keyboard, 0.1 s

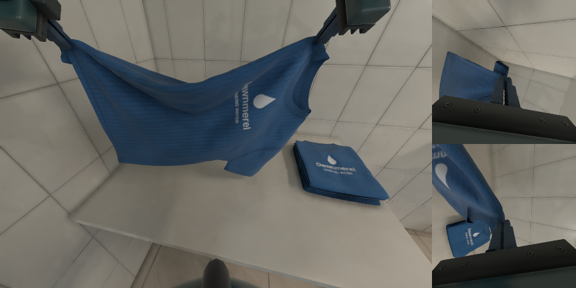R 249 8 435, 7 63 77, -4 -77 64, 3. L -340 16 411, -24 63 74, -2 -76 65, 4. Base. Head 0 36. Camera 1347, 0 59 81, 100 0 0

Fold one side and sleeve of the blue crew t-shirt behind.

R> x2 L> x3
